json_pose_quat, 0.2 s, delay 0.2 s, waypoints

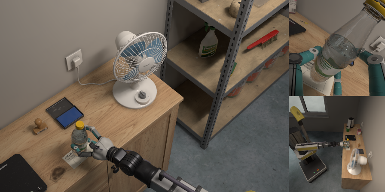R 481 667 113, 53 83 -20, 84 -54 0, 70, tips 0 -45 148, 32 23 148, -36 24 149. Camera -352 446 1464, 62 -1 -79, 2 -100 4
{"arm": {"position": [0.481, 0.667, 0.113], "rotation": [0.306, -0.679, -0.370, -0.555], "gripper": 0.070, "thumb": [0.000, -0.045, 0.148], "index": [0.032, 0.023, 0.148], "middle": [-0.036, 0.024, 0.149]}}

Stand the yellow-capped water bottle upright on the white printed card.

{"arm": {"position": [0.481, 0.669, 0.110], "rotation": [0.303, -0.684, -0.374, -0.548], "gripper": 0.056, "thumb": [0.000, -0.021, 0.142], "index": [0.022, 0.007, 0.145], "middle": [-0.024, 0.008, 0.146]}}
